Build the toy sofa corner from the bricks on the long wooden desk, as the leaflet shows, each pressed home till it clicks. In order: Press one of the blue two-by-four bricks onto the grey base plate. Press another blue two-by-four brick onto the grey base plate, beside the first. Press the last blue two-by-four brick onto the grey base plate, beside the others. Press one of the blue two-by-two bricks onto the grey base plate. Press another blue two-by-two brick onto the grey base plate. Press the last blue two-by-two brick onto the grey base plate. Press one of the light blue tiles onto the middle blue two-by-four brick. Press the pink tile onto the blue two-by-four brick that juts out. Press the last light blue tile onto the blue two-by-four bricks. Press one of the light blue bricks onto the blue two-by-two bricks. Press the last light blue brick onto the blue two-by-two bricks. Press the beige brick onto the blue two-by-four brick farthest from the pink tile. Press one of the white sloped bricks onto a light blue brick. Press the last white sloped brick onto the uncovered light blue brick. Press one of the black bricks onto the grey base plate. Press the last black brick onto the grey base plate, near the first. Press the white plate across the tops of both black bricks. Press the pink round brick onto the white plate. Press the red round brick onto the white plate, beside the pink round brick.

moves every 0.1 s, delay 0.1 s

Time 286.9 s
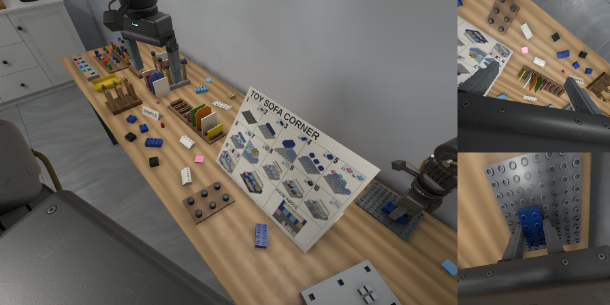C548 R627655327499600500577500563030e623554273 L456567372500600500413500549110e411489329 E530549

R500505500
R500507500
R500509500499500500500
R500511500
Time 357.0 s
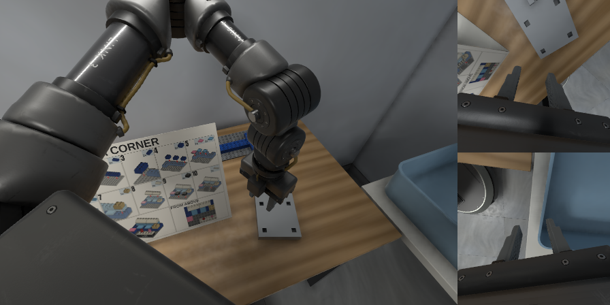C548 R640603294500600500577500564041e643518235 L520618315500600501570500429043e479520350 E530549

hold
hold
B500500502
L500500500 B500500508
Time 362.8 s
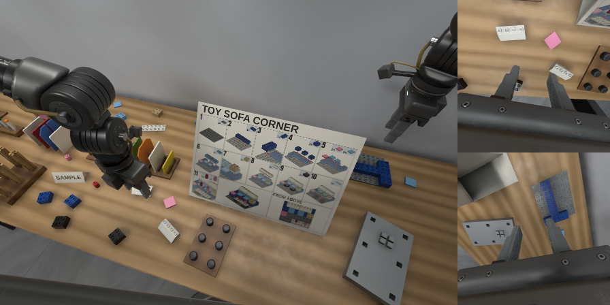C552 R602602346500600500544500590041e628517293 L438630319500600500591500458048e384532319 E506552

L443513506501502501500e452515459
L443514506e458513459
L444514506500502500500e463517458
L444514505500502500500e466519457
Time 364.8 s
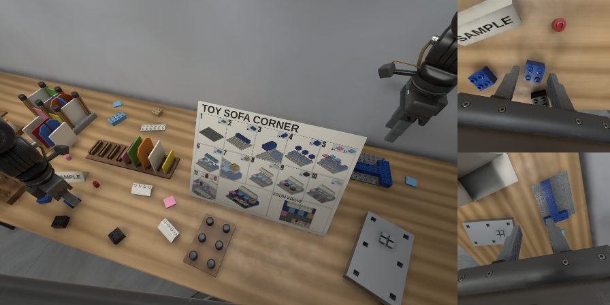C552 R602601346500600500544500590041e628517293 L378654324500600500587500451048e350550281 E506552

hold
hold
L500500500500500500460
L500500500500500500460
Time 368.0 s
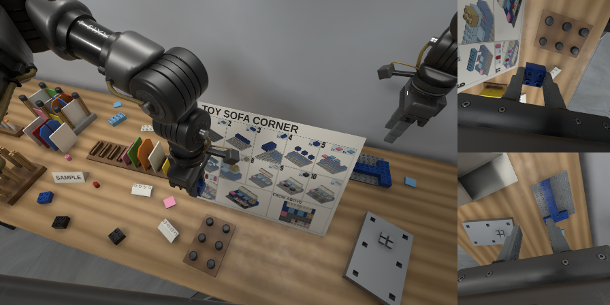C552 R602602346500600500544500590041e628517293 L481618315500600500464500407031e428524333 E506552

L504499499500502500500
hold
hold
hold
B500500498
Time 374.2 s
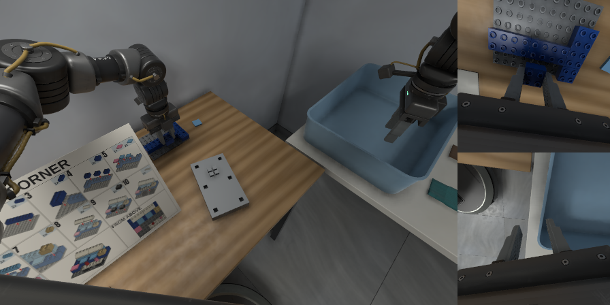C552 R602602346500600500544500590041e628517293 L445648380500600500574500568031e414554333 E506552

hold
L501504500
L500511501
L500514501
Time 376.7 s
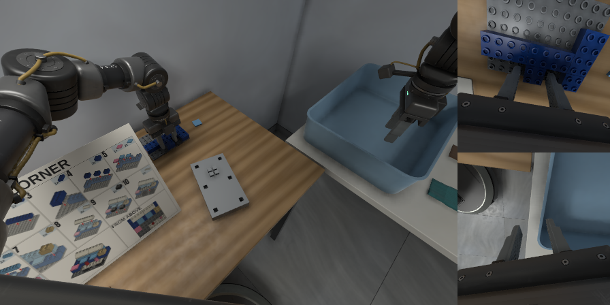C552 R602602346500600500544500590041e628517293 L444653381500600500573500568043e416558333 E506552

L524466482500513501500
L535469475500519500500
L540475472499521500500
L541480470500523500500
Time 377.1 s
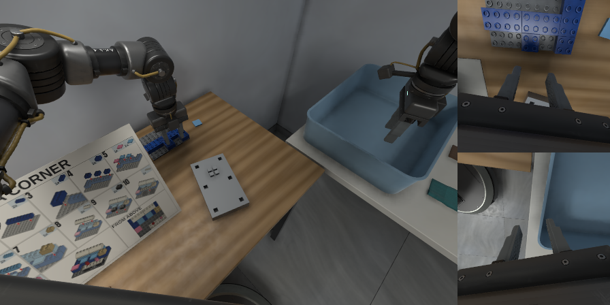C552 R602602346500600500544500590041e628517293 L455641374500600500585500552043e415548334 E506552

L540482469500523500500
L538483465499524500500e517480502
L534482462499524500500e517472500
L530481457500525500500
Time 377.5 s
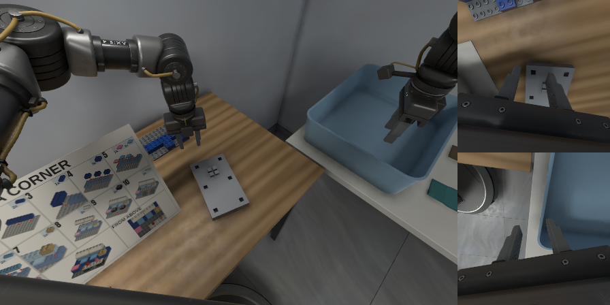C552 R602602346500600500544500590041e628518293 L471634360500600500598500522043e420542334 E506552

L524483454499524500500
L519481453499524500500
L514483451499524500500
L510483449500523500500
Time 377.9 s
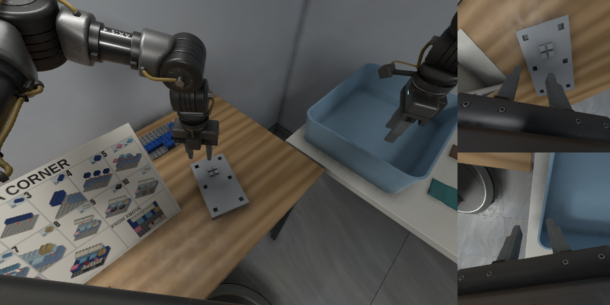C552 R602601346500600500544500590041e628517293 L480625342499600500599501488043e425532334 E506552

L508483448499523500500e509481497
L506484451499521500500e510481497
L504485457499519500500e511484497
L503489466499515500500
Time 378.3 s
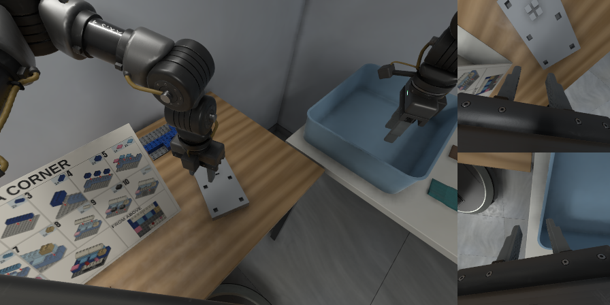C552 R602602346500600500544500590041e628517293 L483619322499600501591501458043e428526333 E506552

L502493477499510500500
L501497488499505500500
hold
hold
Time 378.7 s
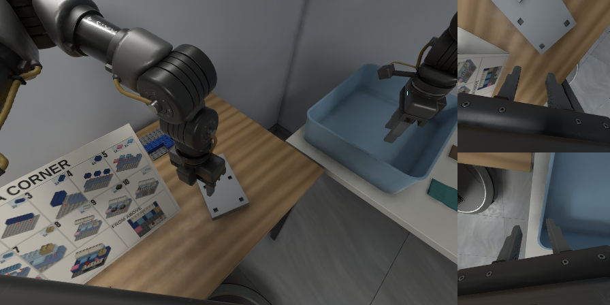C552 R602602346500600500544500590041e628517293 L484617314499600500585501447043e432523332 E506552

hold
B500500502
B500500508
B500500518
B500500529
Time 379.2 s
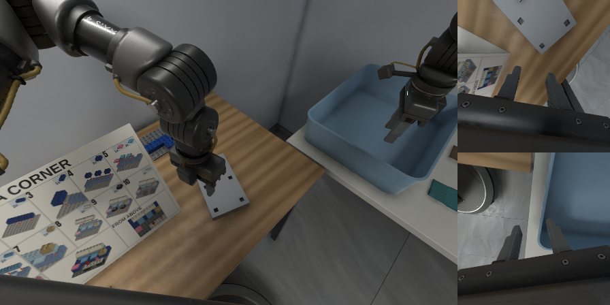C552 R602602346500600500544500590041e628517293 L484617314499600500585500447043e431523332 E506552

R498499501 B500500539
R497499501 B500500548
B500500556
B500500562
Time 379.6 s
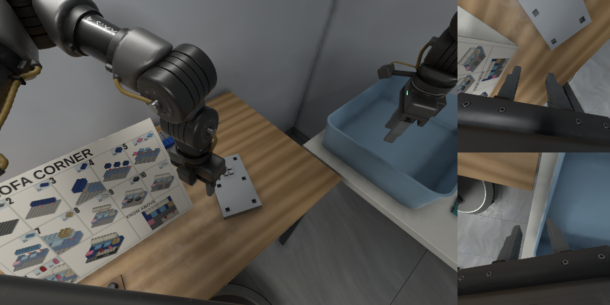C552 R602602346500600500544500590041e628517293 L484617314499600500585500447043e431523332 E506552

R499500500 L499499499 B500500569
B500500575
B500500580
B500500583
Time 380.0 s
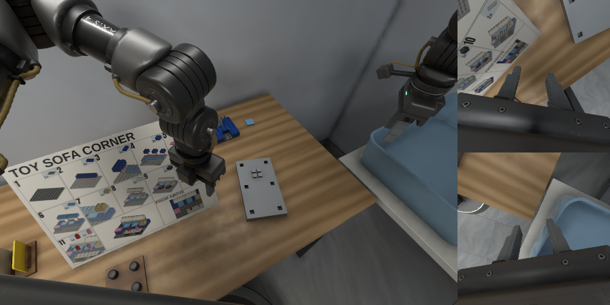C552 R601602346500600500544501590041e628517293 L484617314499600500585500447043e431522332 E506552

L499500500 B500500584
B500500584
R500500500 B500500586
B500500585
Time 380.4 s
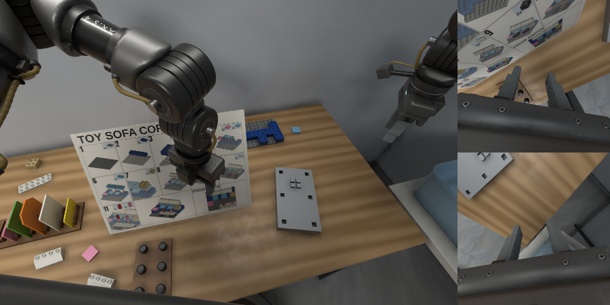C552 R601602346500600500544501590041e628517293 L484617314500600500585500447043e431522332 E506552

B500500581
B500500577
B500500574
R501499499 B500500566
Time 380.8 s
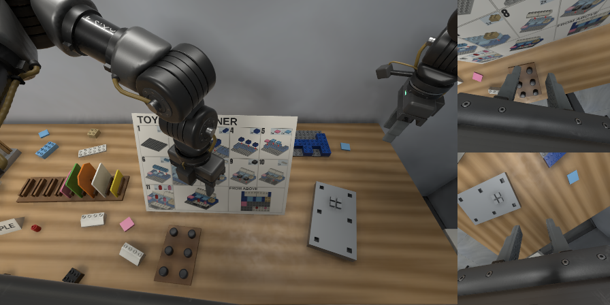C552 R601602346500600500544501590041e628517293 L484617314500600500585500447043e431523332 E506552

B500500560
R501500499 B500500552
B500500543
R501500499 L501500499 B500500535
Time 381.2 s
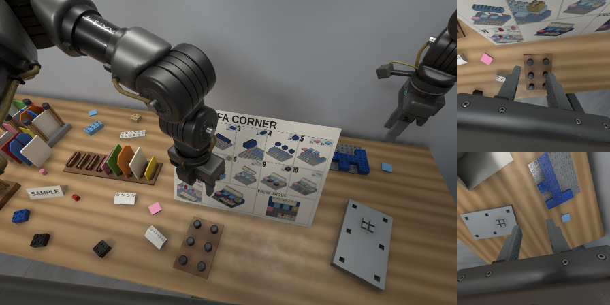C552 R602602346500600500544500590041e628517293 L484617314500600500585500447043e431523332 E506552

B500500525
R501500499 L501500500 B500500515
R502500498 L502500500
hold
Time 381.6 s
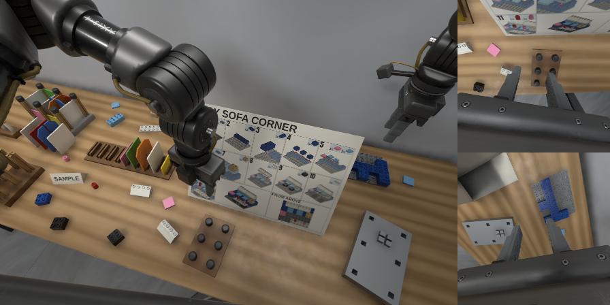C552 R602602346500600500544500590041e628517293 L484617314500600500585500447043e432523332 E506552

hold
hold
hold
L494496501500499500500
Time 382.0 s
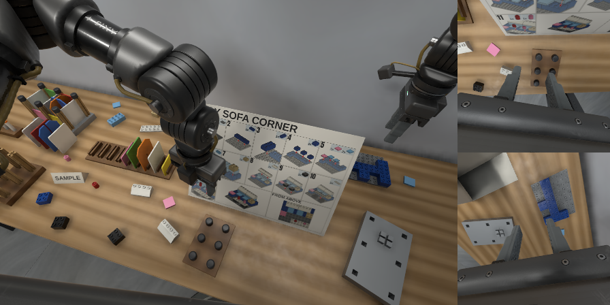C552 R602602346500600500544500590041e628517293 L484617314499600500585500447043e432523332 E506552

L487494501500498500505
L469499503500495500500
L451508504500492500500
L439514506500490500500
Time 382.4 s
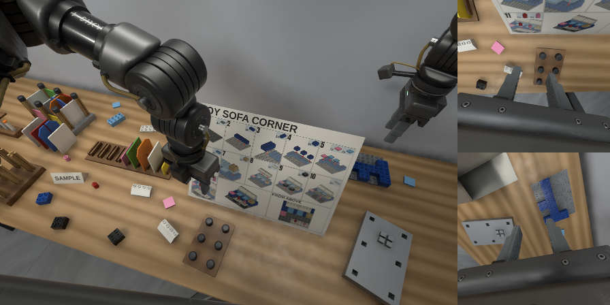C552 R602602346500600500544500590041e628517293 L478616315499600500587501450048e425522332 E506552

L434515506500489500500e431514485
L434515506500489500500e430513478
L436515506500489500500
L437515506500489500500
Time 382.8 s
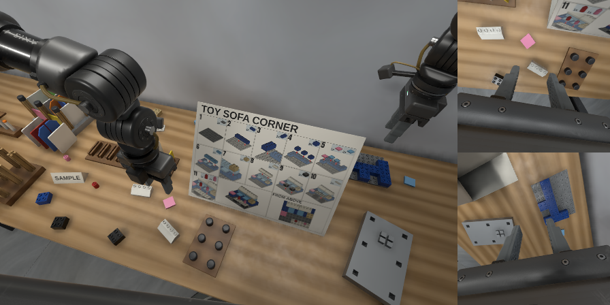C552 R602602346500600500544500590041e629517293 L453621317500600500593500463048e399527326 E506552

L435515506500489500500
L435515506500489500500
L435515507500489501500e447515454
L435514506500489501500e454513452
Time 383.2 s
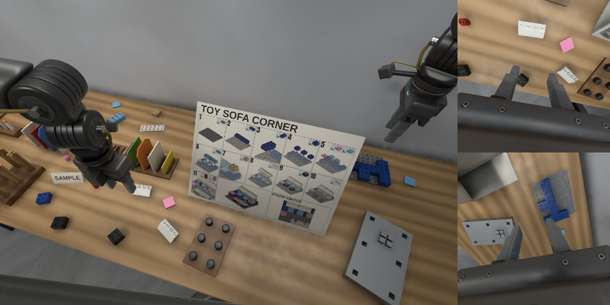C552 R602602346500600500544500590041e629517293 L428627319501600499598499478048e372535310 E506552

L437514506501489501500e461513453
L436514506501489501500
L436515507500489500500
L435515507500489500500
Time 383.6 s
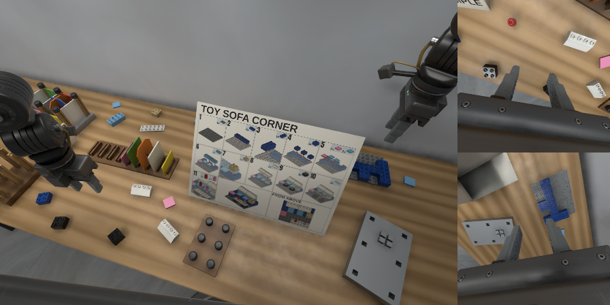C552 R602602346500600500544500590041e628517293 L401633322500600500600500493048e355541290 E506552

L435516507501489500500
L436516507501490501500
L438517507500490501500
L446518507500491501500
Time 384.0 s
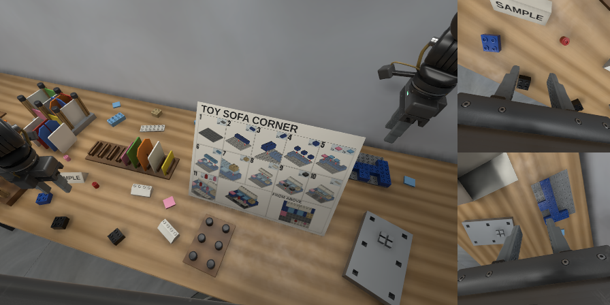C552 R602602346500600500544500590041e629517293 L375640324501600500600499508048e348547275 E506552

L455519506501492501500
L470518505501495501500
L484515503501497500500
L495509502
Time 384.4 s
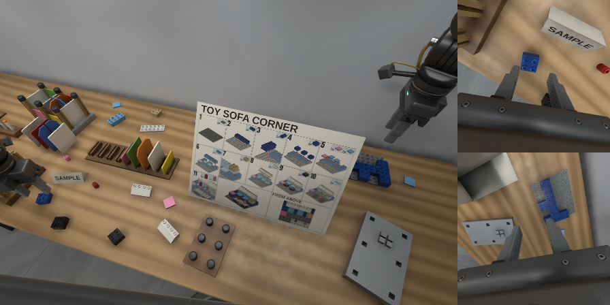C552 R602602346500600500544500590041e629517293 L356647325500600500598500519048e347550273 E506552

L499504501
hold
hold
hold
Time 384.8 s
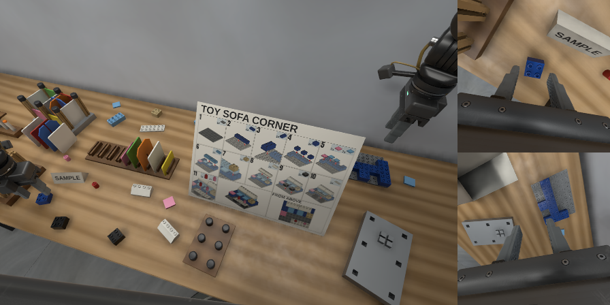C552 R602602346500600500544500590041e629517293 L355650326500600500598500520048e347550273 E506552

L500508500
L500515500
L500518499
L500515500500500500460
L500509500500500500460
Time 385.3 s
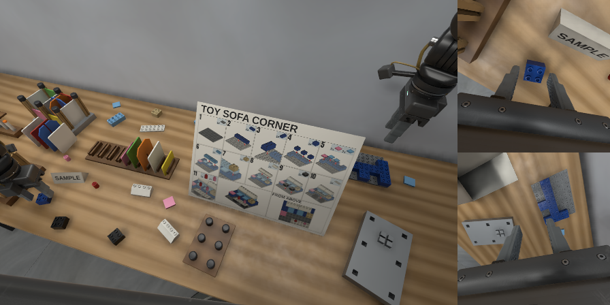C552 R602602346500600500544500590041e629517293 L355655326500600500598500520048e348552275 E506552

L500503500500500500460
L500500500500500500462
hold
hold
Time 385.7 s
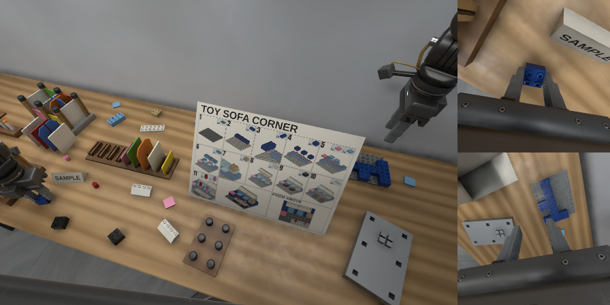C552 R602602346500600500544500590041e629517293 L355657326500600500598500520031e348552276 E506552

L501498500
L501488500
L504477499500501500500
L520468498500508500500
L539466496500516500500
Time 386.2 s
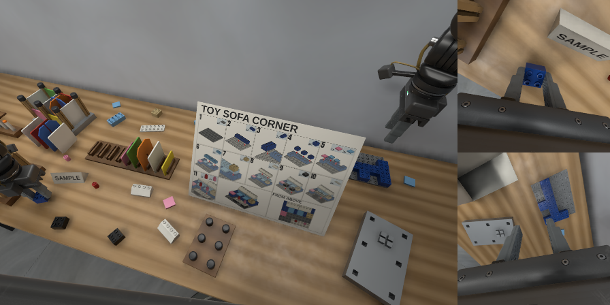C552 R602602346500600500544500590041e629517293 L355653326500600500598500520031e348551274 E506552

L555469495500522500500
L561476494499524500500e507490515
L565482494499526500500e510489525
L566486494499526500500e515490533
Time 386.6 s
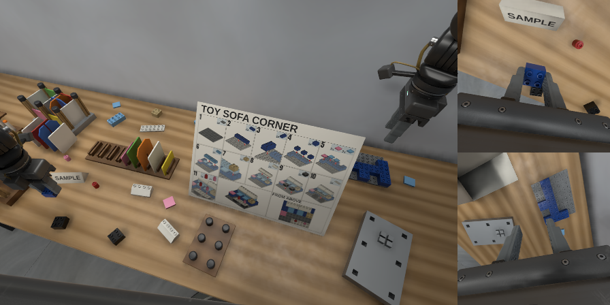C552 R602602346500600500544500590041e628517293 L374641324500600501600500493031e348548275 E506552

L567487493500527500500e520491538
L566487493500527499500e524489541
L567487493499527499500e531486547
L566488493499526499500
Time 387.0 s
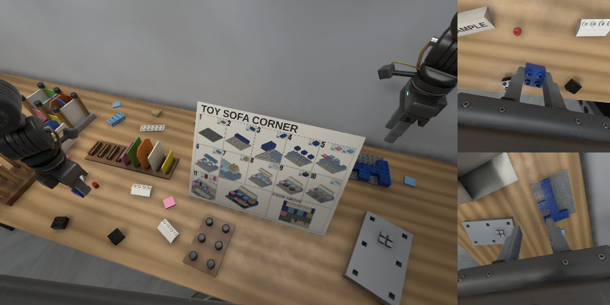C552 R602602346500600500544500590041e629517293 L401635322499600501591501458031e355544290 E506552

L566488494499526499500
L567487494500527499500e554481551
L565487493500526500500e561475549
L566486493500527500500e567476545
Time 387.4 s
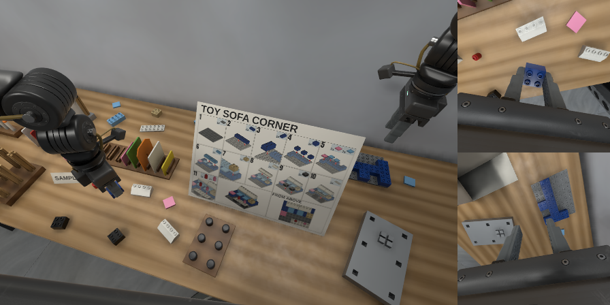C552 R602602346500600500544500590041e629517293 L427630320500600500569500428031e372538310 E506552

L565486493499526500500e567481537
L566484494499526499500
L565484493500526499500
L563484494500525500500
